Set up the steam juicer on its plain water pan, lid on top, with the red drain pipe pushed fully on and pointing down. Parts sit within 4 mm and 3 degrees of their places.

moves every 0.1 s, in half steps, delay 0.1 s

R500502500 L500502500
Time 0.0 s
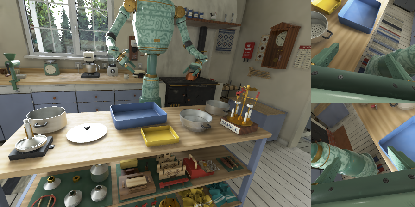C520 R461548574574564520506523403110e398488627 L577556598433561457445498583110e585492680

R504486491498504500500 L501490494500496500500
R514464477494510499500 L502472482500492500500
R522442462488516499500 L506452466499486498500
R531424448484520498500 L509436453499482498500
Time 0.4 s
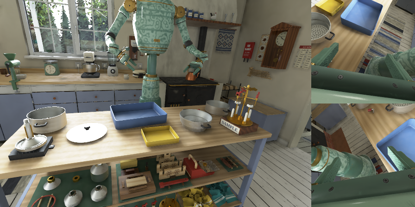C520 R463543570575564514501520402110e397487627 L577552595435561455441498581110e586492681

R538418435484522496500e500498492 L512430443498480500500
R543422424484524496500e514504483 L512430435498478500500
R548432419483524496500e525508475 L513436429499478498500
R551438416482524498500e535510467 L514440425497478497500
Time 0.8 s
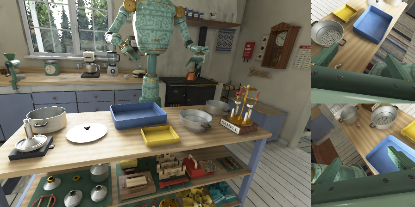C520 R471525556577563493485508402110e397487625 L579536582444562445430500571110e588491681

R545452424484522498500e539510468 L513446421496478499500
R534468442488516497500e533508473 L513454421498478500500
R521486466494510499500e522506485 L512466433499480498500
R508496485 L508478450499486498500
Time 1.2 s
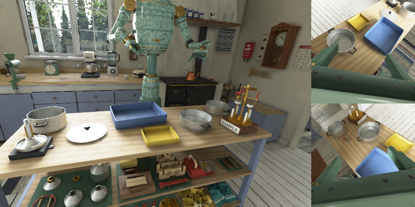C520 R480516542576561477471499404110e404489619 L583525565454562436419502559110e589490672

L503488472498492500500
R500502502498500500500 L502496490
hold
L502502500
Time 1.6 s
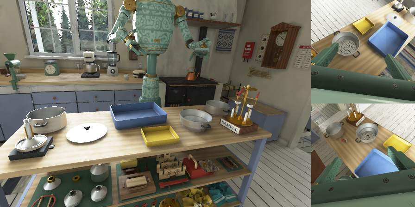C520 R481516541576560476470499405110e406489618 L583523560458562433416502555110e588490667

hold
hold
hold
R498506501 L498504501
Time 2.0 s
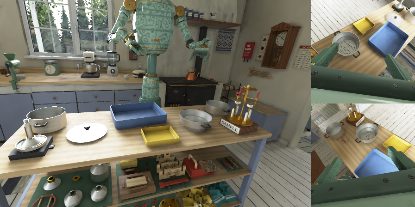C520 R481516541576560475470498405110e406489618 L584523560458561433416503555110e588490667

hold
L500504500
hold
hold
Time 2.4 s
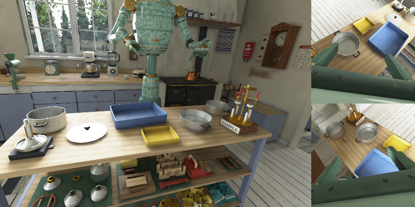C520 R481516541576560475470498405110e406489619 L583523560458561433416503555110e588490667

hold
R500506500e493500494 L500506502
R500514500e485502492 L500512502e508508502
R500522500e482508489 L500522500e512514503
R500528500e482514489 L500528500e514520501
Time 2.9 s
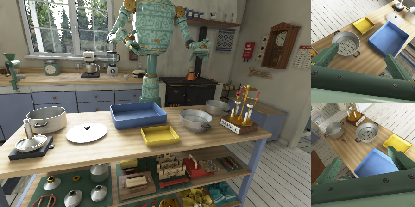C520 R481517541576560476470499404110e405489618 L583524560458561433416503555110e588491667

R500534500e484522490 L500536500e514528503
R500540500e485528492 L500542500e514532501
R500548500e487532493 L500548500e512534501
R500556502e489532493 L500554500e510536502
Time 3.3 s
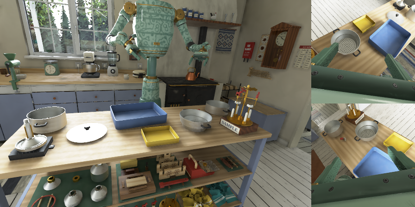C520 R481524541576560476470499405110e402494616 L583532560458562433416503555110e591497667

R498550501e489534493 L500548502e508536502
R498544500e491534494 L500544502e508536502
R500542500e491534494 L500544502e508536502
R500542500e491534494 L500544500e508536500
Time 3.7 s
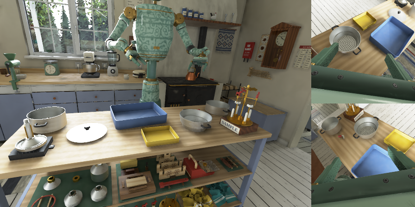C520 R481534541576560476470499405110e400502615 L583541560458561433416503555110e592505668

R500540500e491534494 L500540500e510536500
R500542500e493534494 L500542500e508536500
R500540500e493534494 L500542500e508536500
R500544502e493534494 L500544500e508538500
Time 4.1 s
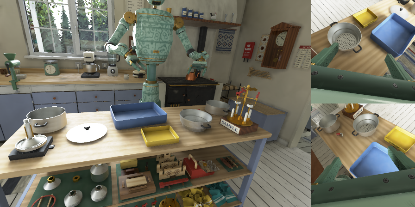C520 R481544541576560476470499405110e398509614 L583551560458562433416503555110e594513668

R500546502e493536496 L500546502e506538501
R500544500e493536494 L500544502e506538501
R500542500e493536494 L500542500e508538500
R500544500e493536494 L500544500e508538500
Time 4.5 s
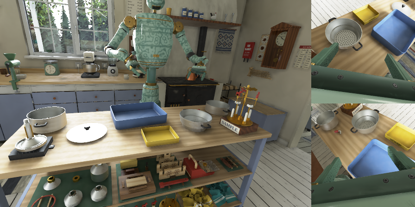C520 R481553541576560476470499405110e397517614 L583560560458562433416503555110e595522668

R500544500e493536494 L500544500e508538500
R500546500e493536494 L500546500e508538500
R500544502e493536496 L500544500e508538500
R498542501e493536496 L502542500e508538502
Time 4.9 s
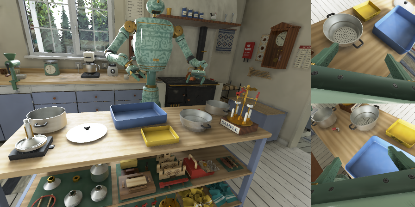C520 R481562541576560476470499405110e396526613 L583569560458562433416503555110e596530668

R500544500e493536494 L500542500e508538502
R500546500e495536495 L500546502e506538499
R500544500e493534494 L500544502e506536499
R500540500e493532494 L500540500e508536500
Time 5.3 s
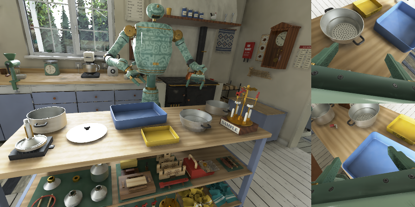C520 R481571541576560476470499405110e395534612 L583578560458561433416503555110e597539668

R500540500e493534494 L500540500e508536500
R500540500e493534494 L500542500e508536500
R500544500e493534494 L500544500e508536500
R500544500e493534494 L500542500e510536500
